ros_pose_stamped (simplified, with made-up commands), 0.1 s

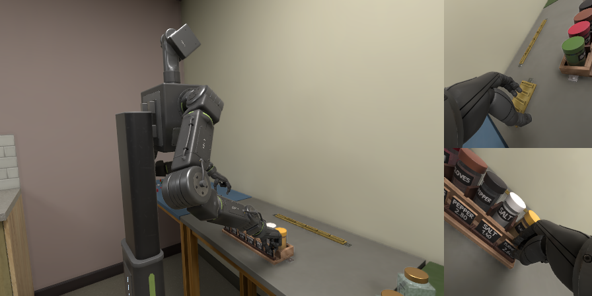R 278 -291 864, 17 -1 -99, 99 0 17, 0, tips 13 33 104, 21 44 105, 4 45 105, -8 35 47, -16 29 51. L 372 167 957, 0 0 -100, -87 50 0, 45, tips 13 -10 105, 20 -68 105, 6 -68 106, -9 -34 55, -18 -33 50. Base. Camera -328 -899 1341, 55 83 -11, 83 -56 -3
right_pose: {position: {x: 0.2784, y: -0.2914, z: 0.8643}, orientation: {x: 0.706, y: 0.703, z: 0.056, w: 0.063}}
right_gripper: {position: 0.0000}
right_thumb: {thumb_x: 0.0126, thumb_y: 0.0334, thumb_z: 0.1037}
right_index: {index_x: 0.0209, index_y: 0.0443, index_z: 0.1055}
right_middle: {middle_x: 0.0043, middle_y: 0.0447, middle_z: 0.1049}
right_ring: {ring_x: -0.0083, ring_y: 0.0351, ring_z: 0.0474}
right_little: {little_x: -0.0161, little_y: 0.0291, little_z: 0.0510}
left_pose: {position: {x: 0.3719, y: 0.1670, z: 0.9570}, orientation: {x: -0.500, y: 0.866, z: -0.001, w: 0.002}}
left_gripper: {position: 0.0451}
left_thumb: {thumb_x: 0.0127, thumb_y: -0.0104, thumb_z: 0.1046}
left_index: {index_x: 0.0205, index_y: -0.0677, index_z: 0.1053}
left_middle: {middle_x: 0.0056, middle_y: -0.0685, middle_z: 0.1055}
left_ring: {ring_x: -0.0087, ring_y: -0.0337, ring_z: 0.0555}
left_little: {little_x: -0.0180, little_y: -0.0329, little_z: 0.0500}
base: {forward: 0.0000, left: 0.0000, turn_left: 0.000}

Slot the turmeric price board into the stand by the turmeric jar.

right_pose: {position: {x: 0.2777, y: -0.2919, z: 0.8628}, orientation: {x: 0.706, y: 0.703, z: 0.056, w: 0.063}}
right_thumb: {thumb_x: 0.0127, thumb_y: 0.0330, thumb_z: 0.1034}
right_index: {index_x: 0.0203, index_y: 0.0453, index_z: 0.1054}
right_middle: {middle_x: 0.0053, middle_y: 0.0457, middle_z: 0.1049}
right_ring: {ring_x: -0.0085, ring_y: 0.0353, ring_z: 0.0477}
right_little: {little_x: -0.0161, little_y: 0.0291, little_z: 0.0500}
left_pose: {position: {x: 0.3720, y: 0.1669, z: 0.9569}, orientation: {x: -0.500, y: 0.866, z: -0.001, w: 0.001}}
left_gripper: {position: 0.0452}
left_thumb: {thumb_x: 0.0126, thumb_y: -0.0101, thumb_z: 0.1046}
left_index: {index_x: 0.0204, index_y: -0.0670, index_z: 0.1054}
left_ring: {ring_x: -0.0088, ring_y: -0.0338, ring_z: 0.0556}
left_little: {little_x: -0.0177, little_y: -0.0324, little_z: 0.0497}
base: {forward: 0.0001, left: -0.0002, turn_left: 0.000}
